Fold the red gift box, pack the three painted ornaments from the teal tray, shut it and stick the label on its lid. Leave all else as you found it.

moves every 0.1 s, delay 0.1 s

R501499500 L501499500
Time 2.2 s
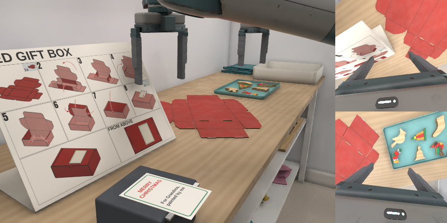C516 R589538564500600500581500558128e673482555 L497534450500600500581500559128e513479367

R501498500 L501497500
R501493500e497496499 L502493500e499494503
R502487499e498489499 L502486500e500488502
R502480499e498483499 L502480499e500482503
R502475499e497479499 L502474499e500479503
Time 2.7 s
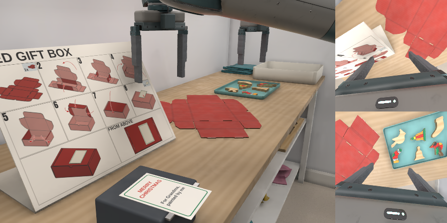C516 R589536564500600500581500559128e673480555 L497532450500600500581500559128e513478367

R501471500e497476499 L501471500e499475503
R501470500e497474499 L501469500e499473504
R501471500e497473499 L501470500e500472503
R502474499e497475499 L502473500e500473503
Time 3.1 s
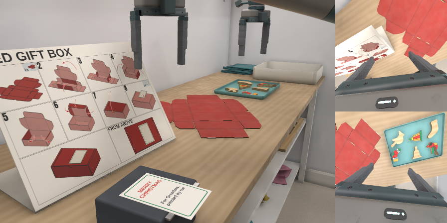C516 R589525564500600500581500558128e673469555 L497521450500600500581500559128e513467367

R502476499e498478499 L502476500e500476503
R502477500e497480499 L502477500e499478503
R501475500e497478499 L501475500e499477503
R501474500e497476499 L501473500e499475503
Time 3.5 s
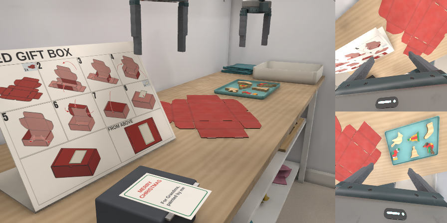C516 R589517564500600500581500558128e673461555 L497513450500600500581500559128e513458367

R501473499e497475499 L501473499e499474502
R502474499e498475499 L502473499e499474502
R502473500e498475499 L502472499e500473503
R502475500e498477499 L502474500e500475503
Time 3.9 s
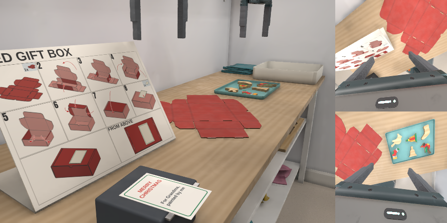C516 R589507564500600500581500559128e673451555 L497503450500600500581500559128e513449367

R502476500e497479499 L501476500e499477503
R501476499e497478499 L501476500e499477503
R501474499e497477499 L501474500e499475503
R501474499e497476499 L502473500e499474503
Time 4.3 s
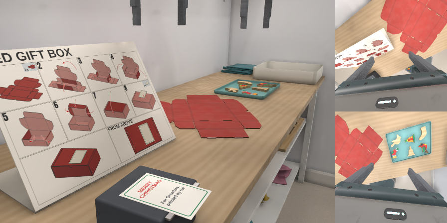C516 R589500564500600500581500558128e673445555 L497496450500600500581500559128e513443367

R502476500e498477500 L502475499e499474503
R502481500e498480500 L502481499e499477502
R502488500e498487500 L502488500e500485502
hold
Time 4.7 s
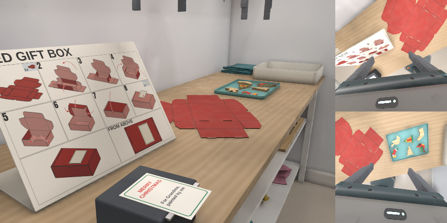C516 R589491564500600500581500558128e673435555 L497487450500600500581500559128e513432367

L501497500
hold
hold
hold
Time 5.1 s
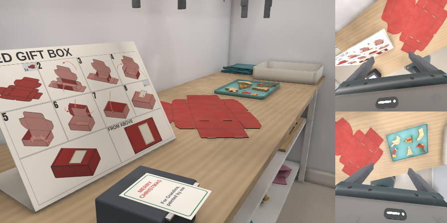C516 R589491564500600500581500559128e673435555 L497487450500600500581500559128e513432367

hold
R501499498499501501500
R498501495498502502500
R495503490496503503500
R493504486494504505500e499504501
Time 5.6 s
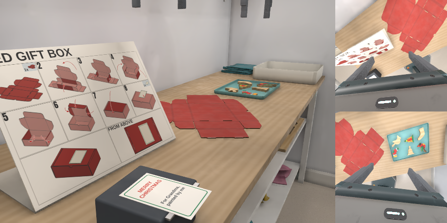C516 R588491563499600498582502557128e674435555 L497487450500600500581500559128e513432367

R490504481491506506500e501504501
R488505476489508508500e503504502
R485505471486510508500e503507502
R483504467484513509500e503508503
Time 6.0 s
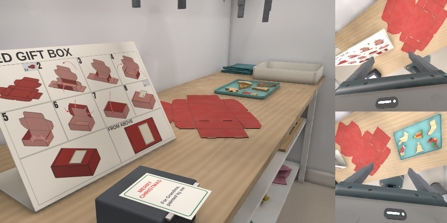C516 R584493556491599488586514550128e675436556 L497487450500600500581500559128e513432367

R480501463481515509500e504509503
R479499459478517509500e506512504
R477494457474519509500e505513504
R476489456471522508500e509515505
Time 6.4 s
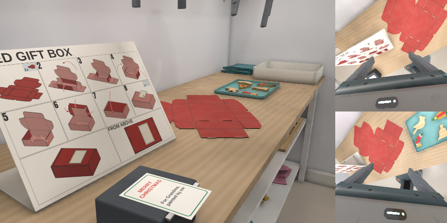C516 R577494543477592468591532528128e677439557 L497487450500600500581500559128e513432367

R475484457468524507500e509515505
R474478459465526505500e510516505
R474473462461528503500e510517505
R474467469457530500500e511517505
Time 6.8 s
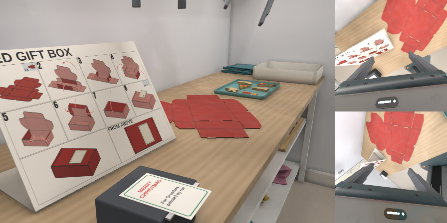C516 R567488528457573446590542485128e681443559 L497487450500600500581500559128e513432367

R475464477454531497500e513519505
R475462487451532494500e513519504
R476463498449533492500e514519505 Le500500502
R477466509446533489500e515520504 Le500499502
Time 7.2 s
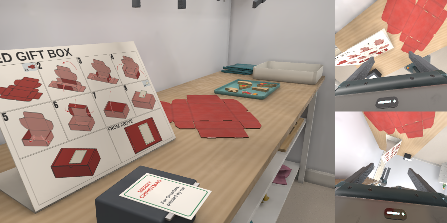C516 R556475520433536435572508431128e687449561 L497487450500600500581500559128e513433367

R478469520444533487500e514519505
R480473527444532487500e513518503 Le499498504
R481474530445530487500e509515502 Le499500504
R482476532448527488500e506510501 Le499501504
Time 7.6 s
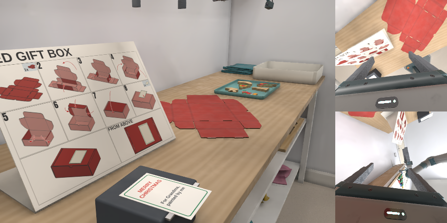C516 R548465528413509451537446424128e692454562 L497487450500600500581500559128e513432367

R484481533452526488500
R487487534458526488500
R491494534465526487500
R496503533471525485500e501487500
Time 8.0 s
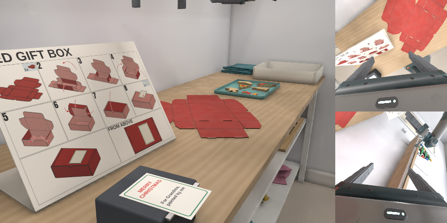C516 R543460539403503474510412454128e693454563 L497487450500600500581500559128e513432367

R502513530475524482500e498482499
R509523525477523479500e498483499
R517532519478522477500e500481499
R524537512479521476500e500482499
